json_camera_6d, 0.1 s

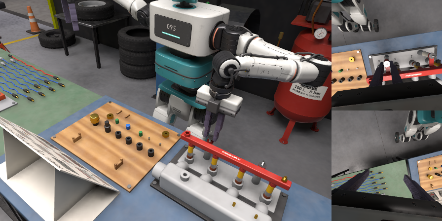R -453 -418 1112, -3 81 59, 54 51 -67, 128. L 154 83 779, -4 80 59, 82 36 -44, 22. Base. Camera 651, 4 -80 -60
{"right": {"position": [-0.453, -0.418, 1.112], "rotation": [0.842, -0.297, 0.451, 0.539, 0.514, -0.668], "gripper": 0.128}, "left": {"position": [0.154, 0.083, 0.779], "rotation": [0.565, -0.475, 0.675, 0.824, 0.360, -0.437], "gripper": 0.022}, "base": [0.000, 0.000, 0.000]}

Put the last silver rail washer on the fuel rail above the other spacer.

{"right": {"position": [-0.453, -0.418, 1.112], "rotation": [0.842, -0.297, 0.451, 0.539, 0.514, -0.668], "gripper": 0.128}, "left": {"position": [0.154, 0.089, 0.784], "rotation": [0.565, -0.475, 0.675, 0.824, 0.361, -0.436], "gripper": 0.000}, "base": [0.000, 0.000, 0.000]}
